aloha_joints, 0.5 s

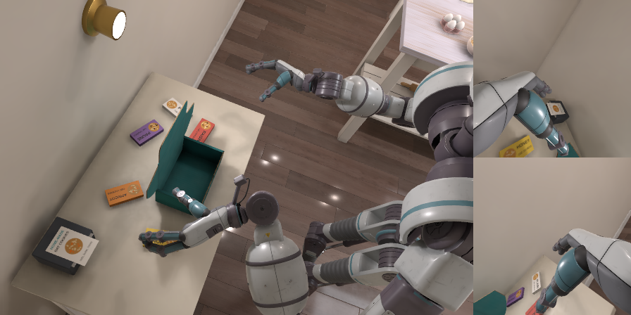R joints -2 40 -1 138 3 -54 114, 572 -279 199, 70 57 -43, 62 -79 -3, 119, tips 21 -14 152, 30 130 154, 6 130 155. L joints 26 47 -26 134 -15 -94 142, 636 331 251, 89 -11 -44, -11 -99 4, 119, tips 21 14 152, 30 -130 154, 6 -130 154. Torso joints 542. Base. Camera 504 646 1112, 2 -55 -84, -92 -34 20
[0.458, 0.814, -0.452, 2.338, -0.254, -1.636, 2.486, 1.00, 0.021, 0.014, 0.152, 0.030, -0.130, 0.154, 0.006, -0.130, 0.154, -0.035, 0.698, -0.018, 2.407, 0.046, -0.934, 1.996, 1.00, 0.021, -0.014, 0.152, 0.030, 0.130, 0.154, 0.006, 0.130, 0.155, 0.542, 0.000, 0.000, 0.000]

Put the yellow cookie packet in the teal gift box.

[0.458, 0.814, -0.452, 2.338, -0.254, -1.637, 2.486, 0.72, 0.021, 0.013, 0.152, 0.022, -0.130, 0.153, 0.008, -0.055, 0.099, -0.035, 0.698, -0.018, 2.407, 0.046, -0.934, 1.996, 1.00, 0.021, -0.014, 0.152, 0.030, 0.130, 0.154, 0.006, 0.130, 0.155, 0.542, 0.000, 0.000, 0.000]
